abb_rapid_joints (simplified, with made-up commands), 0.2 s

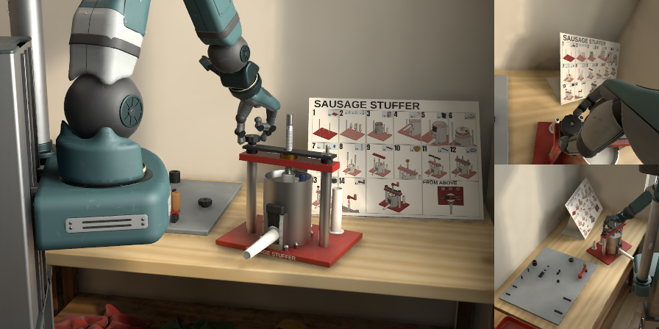R joints -46 11 135 -7 32, 364 361 1080, -13 32 -94, 93 36 0, 25, tips 15 19 124, 15 74 125, 7 44 72. Torso joints 730. Base. Camera 63 -1047 1391, 19 95 -25, 98 -20 1
MoveAbsJ [-46.2,10.7,134.6,-6.7,31.7], v10, fine, tool0;
g_MoveTo 24.6;
Set_thumb [14.9,19.2,124.0];
Set_index [14.8,74.0,125.0];
Set_middle [6.6,43.7,72.3];
Set_torso [730.0];
Set_base [0.0,0.0,0.0];

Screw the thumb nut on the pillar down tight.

MoveAbsJ [-46.9,11.0,131.5,-1.5,19.1], v150, fine, tool0;
g_MoveTo 24.4;
Set_thumb [15.0,19.1,124.0];
Set_index [14.8,74.1,125.0];
Set_middle [6.6,43.8,74.0];
